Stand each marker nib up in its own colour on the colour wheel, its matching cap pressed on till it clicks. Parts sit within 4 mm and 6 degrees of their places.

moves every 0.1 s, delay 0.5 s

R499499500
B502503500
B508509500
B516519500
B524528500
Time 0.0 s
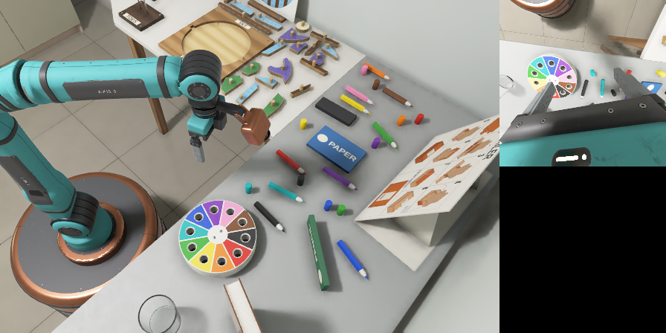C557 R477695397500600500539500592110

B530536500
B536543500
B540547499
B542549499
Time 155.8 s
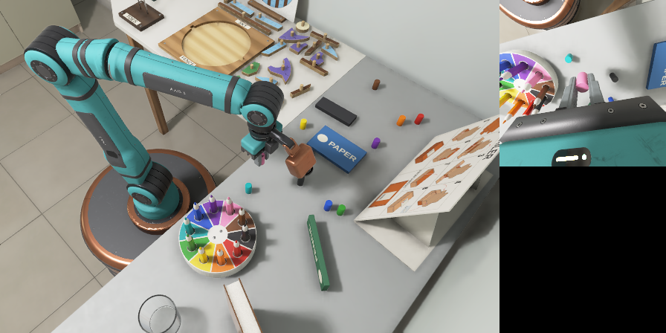C557 R508717396501600501568499574020

R480496477
R487497484500498500500
R493498492
hold
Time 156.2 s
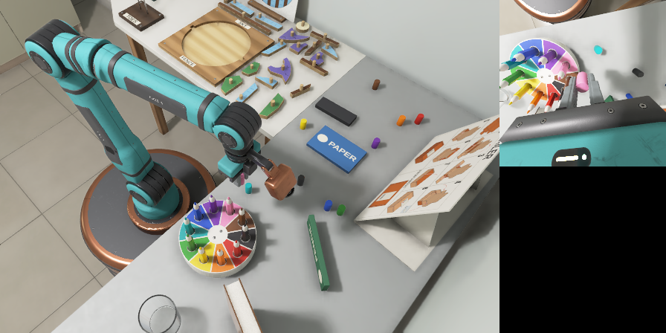C557 R495716379500600501564499577020

R498499499
hold
hold
hold
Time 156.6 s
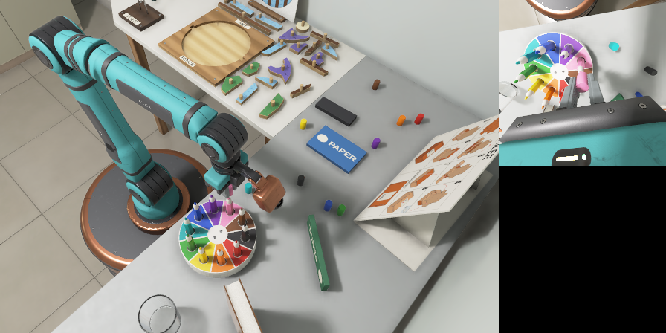C557 R488715371500600500562500579020

hold
hold
R500499501
hold
hold
R499499501
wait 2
R499503501
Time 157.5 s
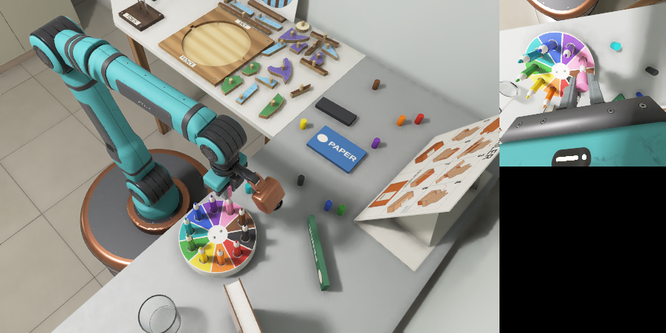C557 R488715371500600500561500579020

R499507501
R499512500499500500500
R499516500
R499518500
R499518501
R500516501
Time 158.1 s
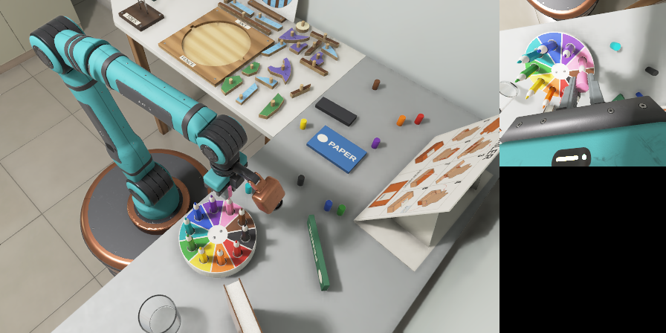C557 R488716371500600500561500579020

R499514501
R499513500
R499512500
hold
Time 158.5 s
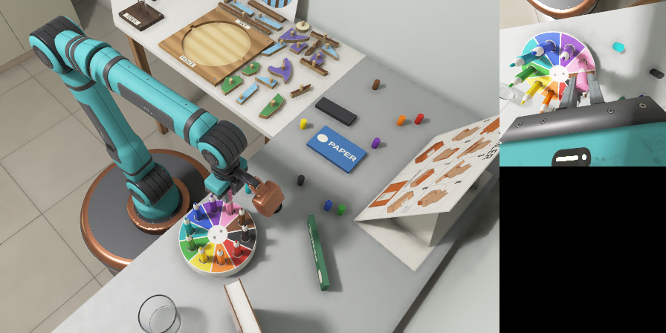C557 R488721371500600500561500579020

hold
R500503501
R500500501
R500499501
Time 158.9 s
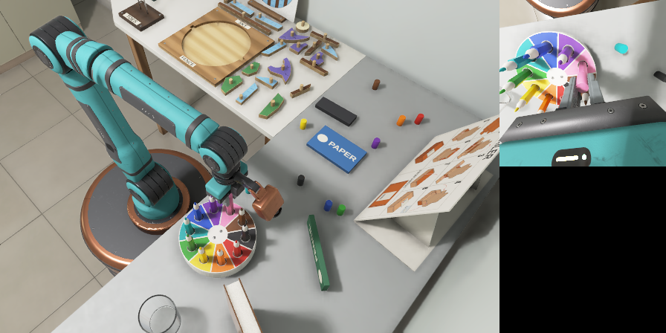C557 R488726371500600500561500579020

hold
hold
hold
R498499500500500500514
hold
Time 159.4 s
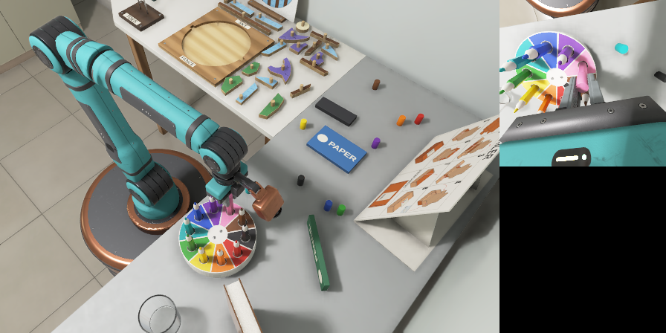C557 R488726371500600500561501579020

hold
hold
R500496501
R500490501
R500480501
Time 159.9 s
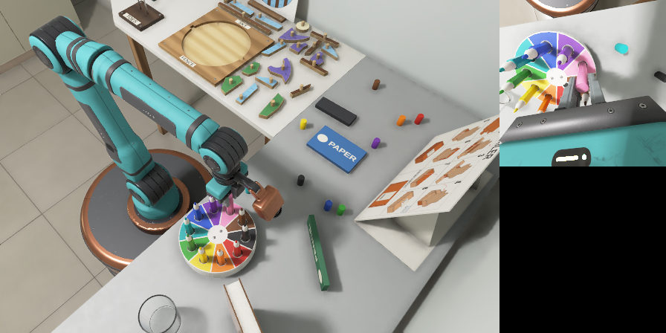C557 R488726371500600500561500579033

R500470502
R506464507500499500500
R514464516500498500500
R525469527500497500500
